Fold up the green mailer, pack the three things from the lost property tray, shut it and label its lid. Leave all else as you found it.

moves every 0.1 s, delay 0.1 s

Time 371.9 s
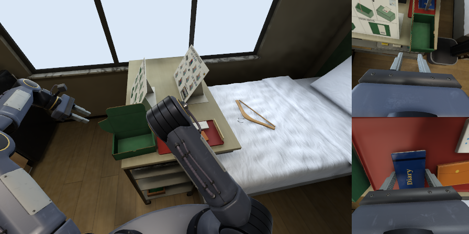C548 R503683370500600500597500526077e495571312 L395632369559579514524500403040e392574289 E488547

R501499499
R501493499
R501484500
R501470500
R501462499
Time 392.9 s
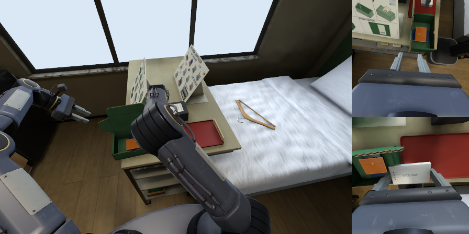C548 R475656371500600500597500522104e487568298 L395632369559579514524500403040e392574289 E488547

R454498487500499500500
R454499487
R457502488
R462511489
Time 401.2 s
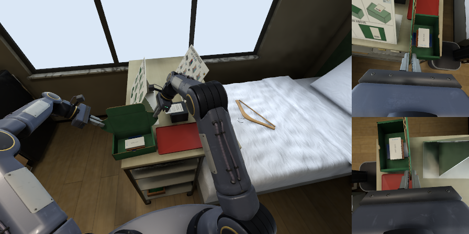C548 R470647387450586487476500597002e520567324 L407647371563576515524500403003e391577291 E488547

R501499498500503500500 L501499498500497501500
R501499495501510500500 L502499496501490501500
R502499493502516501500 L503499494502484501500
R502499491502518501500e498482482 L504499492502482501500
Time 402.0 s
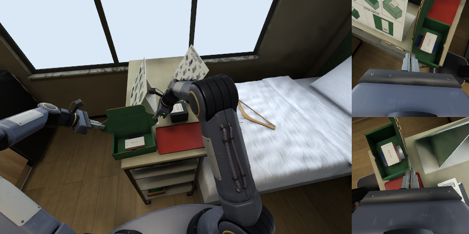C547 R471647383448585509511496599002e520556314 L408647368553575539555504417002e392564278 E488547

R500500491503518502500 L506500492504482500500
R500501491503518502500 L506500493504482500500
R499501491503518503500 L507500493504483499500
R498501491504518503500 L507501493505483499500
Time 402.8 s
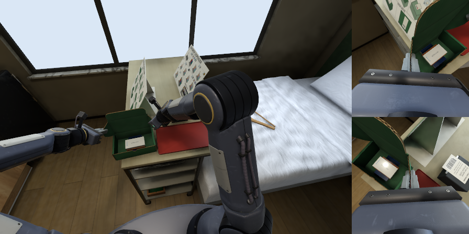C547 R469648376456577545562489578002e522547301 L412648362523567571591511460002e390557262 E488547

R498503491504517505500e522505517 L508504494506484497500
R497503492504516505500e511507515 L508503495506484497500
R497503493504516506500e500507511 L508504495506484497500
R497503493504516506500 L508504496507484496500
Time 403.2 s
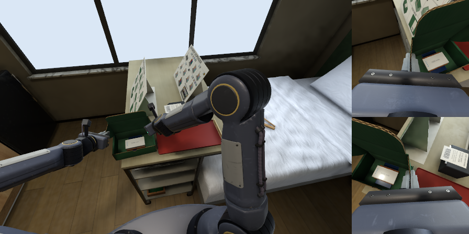C547 R468650372465570562581490558002e530548307 L415649359505558581598510486002e376573257 E488547

R497503493504515506500 L508504497507485496500
R497503494505516507500 L508504497508484496500
R497504494505516508500 L508504497508484495500e493538527
R497504494505515508500 L508504498508485495500e497538529
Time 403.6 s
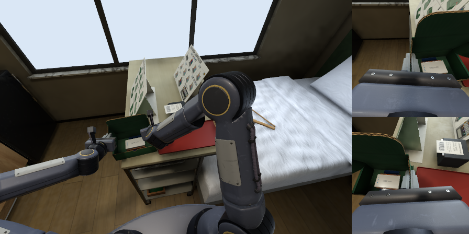C547 R466651369476561576595497532002e522552310 L418651357484548586599504516002e369592267 E488547

R498503494505514507500 L507504498508487496500
R499504494507510506500 L506505497509490497500
R500505495508506505500 L505506497510494499500
R502506495510503504500 L504507496510497501500
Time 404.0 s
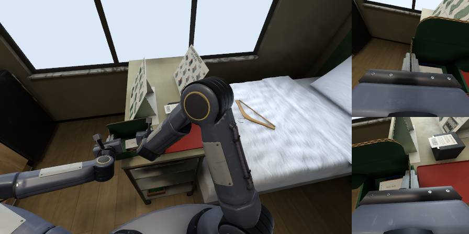C547 R465653367485553583599504515002e515556311 L420653356472539588595496532002e369602275 E488547

R502507494511501503500 L503508495511499502500
R502507494511500502500 L502509495511500502500e499529503
R502507494511500502500 L502509495511500503500
R502508495512500503500 L502509495512500503500
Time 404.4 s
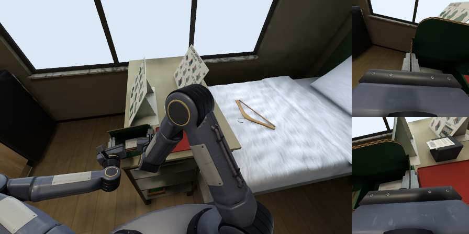C547 R466656365484536592599508514002e504564313 L421656354469520593594492533002e370617279 E488547

R502508495511500503500 L502509495510500503500
L502505497505500502500
R501500498502500500500
R501499499
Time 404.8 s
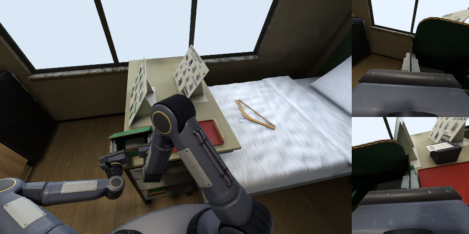C547 R466659364483524596598509515002e498571314 L421659352469508595594491532002e370623280 E488547

hold
R501499500500500500518
hold
hold
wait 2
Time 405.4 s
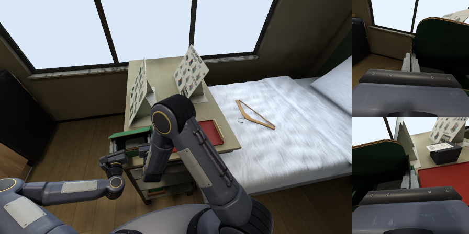C547 R466659364483524596598509515016e498570314 L421659353468508595594492532002e370623280 E488547

hold
R502499495498500500500
R505496483491500498500
R509492477486501499524
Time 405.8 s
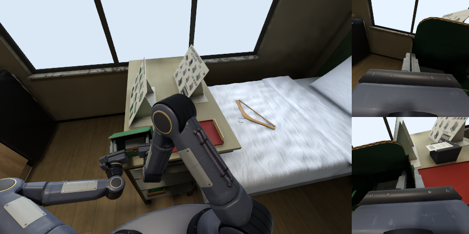C547 R466659362483527595599509515020e498570314 L421659352469508595594492532002e370623280 E488547

R517490486488505505500
R523488497490509510500
R523485502491511512500
R520481503491511513500
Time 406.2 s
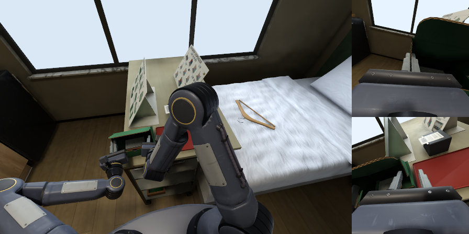C547 R474654357488542590598519504044e510559312 L421659353469508595594492532002e370623280 E488547

R517478503491511513500
R513476502492510512500
R506473501492510513500
R501472501492511513500
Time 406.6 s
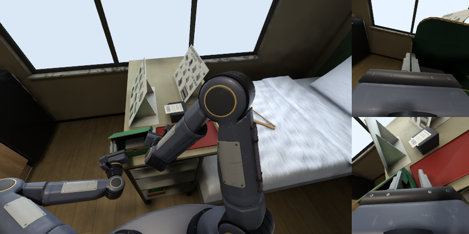C547 R480644359493552585591537485044e525550308 L421659353469508595594492532002e370623280 E488547

R496473500492511512500
R493475499492510512500
R490475498492510513500
R487476498491511513500
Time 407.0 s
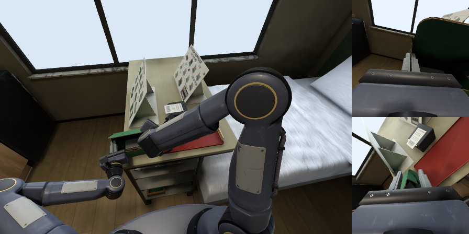C547 R477633359495561579578551465044e535544301 L421659353469508595594492532002e370623280 E488547

R484480497491511512500
R480485496492511513500
R477492495492510513500
R474496495492510512500
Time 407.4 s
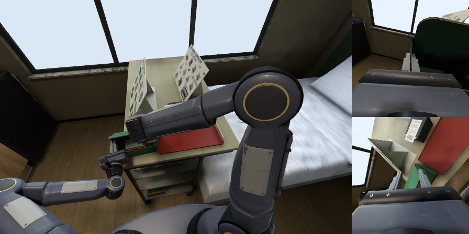C547 R468625357494571570558560444044e537543300 L421659353468508595594492532002e370623280 E488547

R474498495492510512500
R474500495492510513500
R475501497492511513500
R474503499492510513500
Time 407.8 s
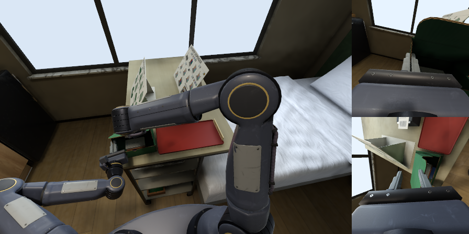C547 R457625356491577563539561430044e532545303 L421659353468508595594492532002e370623280 E488547

R475507502493509512500
R478510505494508509500
R481513508497504505500
R485514508
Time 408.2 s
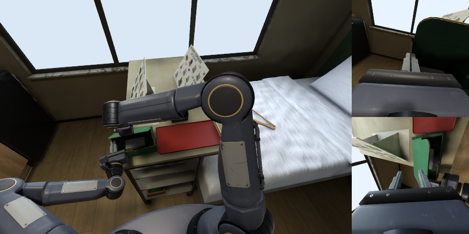C547 R446629358487582556520557420044e525550307 L421659352468508595594492532002e370623280 E488547

R494513500
R501511491
R504513488
R504515489
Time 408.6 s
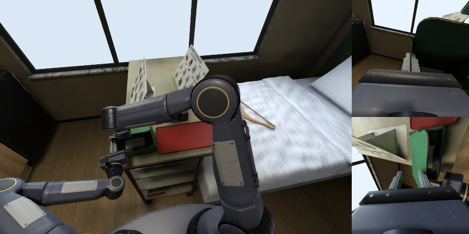C547 R444635356486582556519558421043e520552309 L421659353469507595594492532002e370623280 E488547

R503519493
R502523496499500500500
R502526499 L501499500
R502522500
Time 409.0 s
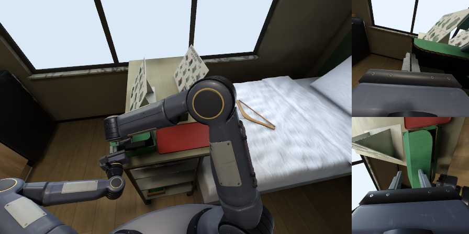C547 R444642354486582556519557420043e519553310 L421659353469508595594492532002e370624280 E488547

R502505500
R502492499 L501498500500500500516
R502491500
L501498499500500500500
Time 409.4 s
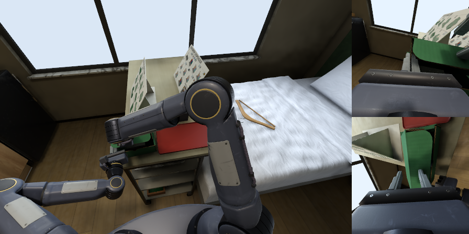C547 R444643354486582556519557420044e518554310 L421659353469508595594491532002e370623280 E488547

R501500501
hold
hold
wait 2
L505500480e498509494
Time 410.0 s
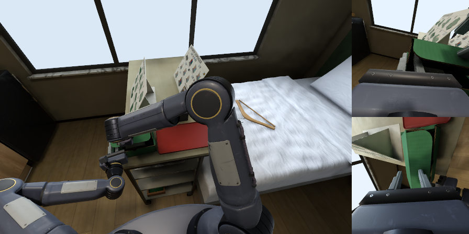C547 R444643354486582555519557420044e518554310 L421659353469508595594491532019e370623280 E488547

L506500462500500500482
L495500468499502499500
L481500486497504498500
L475501494494508497500
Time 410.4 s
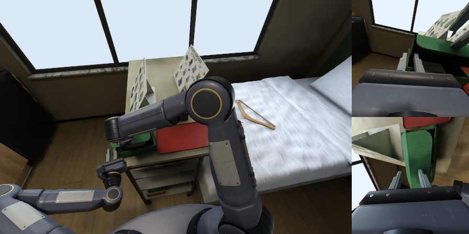C547 R444643354486582555519557420044e518554310 L421659342470509595595491531016e368624274 E488547

L475502496491512496500
L476502501489514495500
L478502508488514494500
L483503515488514494500e510458475
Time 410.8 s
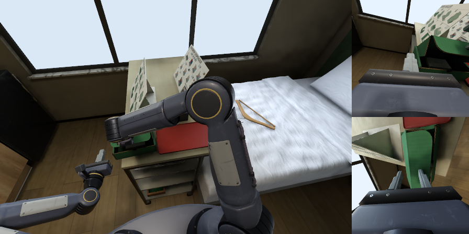C547 R444643355486582556519557420044e518554310 L408660342489524596598487514000e365593252 E488547

L487503521488514494500e508474484
L490503523488514494500
L492503523488514495500
L493503523489514495500
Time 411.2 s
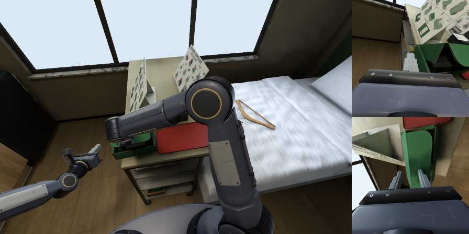C547 R444643355486582555519557420044e518554310 L402662351512541590598479497000e367586246 E488547

L495504524489514495500
L497505524488514495500
L500505525488514494500
L503506524489514494500
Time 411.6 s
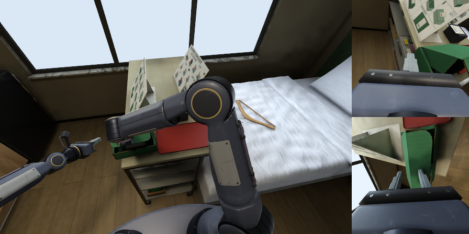C547 R444643355486582555519557420044e519554310 L399664363534554577593470481000e363603249 E488547

L506507523489514495500
L508507524488514495500
L510507523489513495500
L514507521489514494500
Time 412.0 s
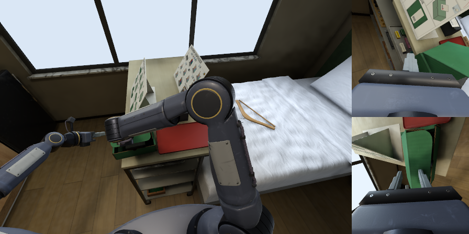C547 R444643355486582555519557420044e519554310 L401667372551561561586459469000e364612261 E488547

L518507516489514494500
L522506511489513495500
L525505508489513495500
L526505506489514495500
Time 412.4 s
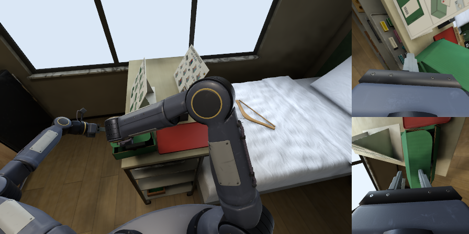C547 R444643354486582555519557420044e519554310 L408670380567564537574446460000e371618281 E488547

L527506504489513495500
L527505504490511496500
L527505504493509497500
L527505504497505498500
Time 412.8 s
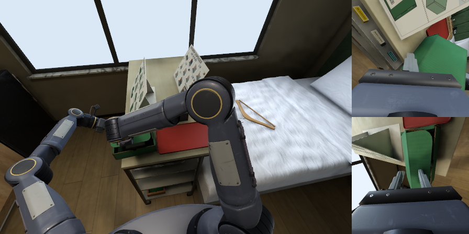C548 R444643354486582555519557420044e518554310 L421673383578562510560432457000e386623301 E488547

L524504504
L515502502
hold
hold
